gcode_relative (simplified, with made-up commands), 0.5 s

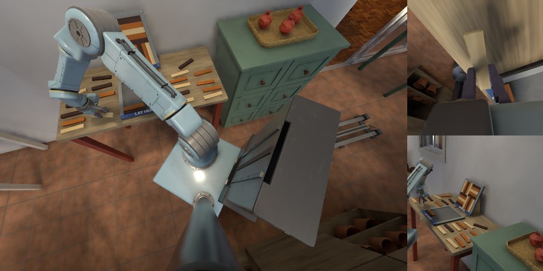R 617 80 59, 1 0 -100, 49 -87 0, 22. Camera -33 135 684, 17 -32 -93, -88 -48 0

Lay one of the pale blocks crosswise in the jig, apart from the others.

G91 G1 X11.1 Y-59.0 Z19.2 A0.0 B-0.1 C-20.3 S0.2
